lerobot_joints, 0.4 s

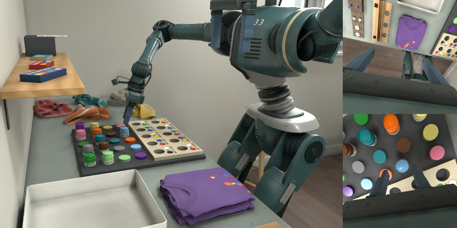R joints 92 56 -120 109 -118 57 -104, 465 -283 818, 29 -6 -96, -20 -98 0, 52. L joints -14 128 34 109 130 -91 36, 367 303 1161, 0 0 -100, 0 -100 0, 110. Torso joints 386. Base. Camera 739 903 1213, -35 -89 -30, -93 36 2
{"right_j1.pos": 91.7, "right_j2.pos": 56.1, "right_j3.pos": -120.0, "right_j4.pos": 109.3, "right_j5.pos": -118.2, "right_j6.pos": 57.5, "right_j7.pos": -103.6, "right_grip.pos": 47, "left_j1.pos": -14.0, "left_j2.pos": 128.3, "left_j3.pos": 33.9, "left_j4.pos": 109.0, "left_j5.pos": 129.9, "left_j6.pos": -90.9, "left_j7.pos": 35.7, "left_grip.pos": 100, "t1.pos": 385.6, "forward.pos": 0.0, "left.pos": 0.0, "turn_left.pos": 0.0}

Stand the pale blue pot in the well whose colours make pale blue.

{"right_j1.pos": 90.4, "right_j2.pos": 56.2, "right_j3.pos": -120.3, "right_j4.pos": 108.4, "right_j5.pos": -120.2, "right_j6.pos": 56.2, "right_j7.pos": -102.8, "right_grip.pos": 47, "left_j1.pos": -14.0, "left_j2.pos": 128.3, "left_j3.pos": 33.9, "left_j4.pos": 109.0, "left_j5.pos": 129.9, "left_j6.pos": -90.9, "left_j7.pos": 35.7, "left_grip.pos": 100, "t1.pos": 385.6, "forward.pos": 0.0, "left.pos": -0.2, "turn_left.pos": 0.0}
